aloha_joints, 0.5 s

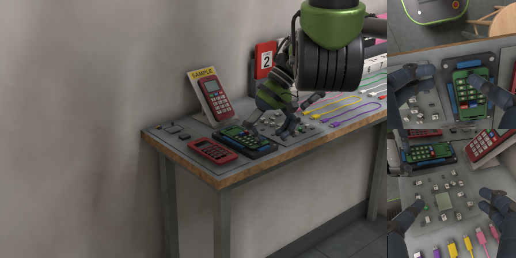R joints 8 -7 92 42 -114 -6, 413 -106 82, 31 65 -69, 95 -27 18, 85, tips 0 -51 146, 12 50 146, -12 50 146. L joints -44 -4 89 -37 -104 -64, 351 51 22, 2 2 -100, 27 96 3, 45, tips 0 32 132, 12 -29 130, -12 -30 130. Torso joints 775. Base. Camera -349 811 534, 72 -54 -42, -61 -79 -3
[-0.776, -0.077, 1.546, -0.646, -1.807, -1.110, 0.35, 0.000, 0.032, 0.132, 0.012, -0.029, 0.130, -0.012, -0.030, 0.130, 0.146, -0.114, 1.602, 0.727, -1.989, -0.099, 0.67, 0.000, -0.051, 0.146, 0.012, 0.050, 0.146, -0.012, 0.050, 0.146, 0.775, 0.000, 0.000, 0.000]

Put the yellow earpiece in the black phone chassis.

[-0.748, -0.101, 1.616, -0.632, -1.820, -1.171, 0.31, 0.000, 0.029, 0.129, 0.012, -0.027, 0.130, -0.012, -0.028, 0.130, 0.146, -0.115, 1.603, 0.727, -1.989, -0.100, 0.67, 0.000, -0.052, 0.146, 0.012, 0.051, 0.147, -0.012, 0.051, 0.147, 0.775, 0.000, 0.000, 0.000]
